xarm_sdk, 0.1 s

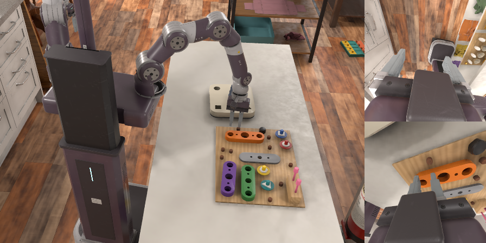R 165 -544 66, -18 0 -98, 1 -100 0, 27. L 435 353 288, 0 0 -100, 0 -100 0, 94. Base. Camera -1220 -594 1219, 75 16 -64, 22 -98 1
right.set_servo_cartesian([165.5, -544.5, 65.8, -179.8, 10.2, 0.6])
right.set_gripper_position(245)
left.set_servo_cartesian([435.3, 353.3, 287.7, 180.0, 0.1, 0.0])
left.set_gripper_position(850)
base.move(0.0, 0.0, 0.0)

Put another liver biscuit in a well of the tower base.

right.set_servo_cartesian([174.3, -552.3, 56.1, -180.2, 10.1, 1.0])
left.set_servo_cartesian([435.4, 353.3, 287.6, 179.9, 0.1, 0.0])
base.move(0.0, 0.2, 0.0)
